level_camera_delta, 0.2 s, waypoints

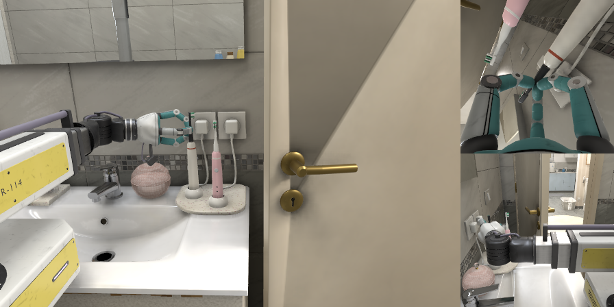R -114 221 948, 96 8 28, -29 7 96, 2, tips 0 -14 132, 6 5 132, -4 3 132. Camera 432, -1 30 95, 100 3 0

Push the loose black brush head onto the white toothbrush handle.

R501503500494499500499t500511492i486491488m514492488
